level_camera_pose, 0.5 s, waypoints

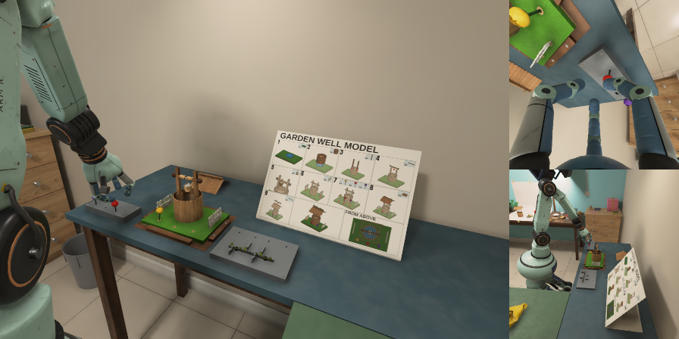R -391 358 663, 2 90 44, -100 1 4, 32, tips 0 -24 147, 21 12 147, -21 12 147. Base. Camera 454, 2 37 93, 100 -4 0
R402590416502590544400501504032t500500500i500500500m500500500 B500500500

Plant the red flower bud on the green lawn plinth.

R397589417494590544401500488032
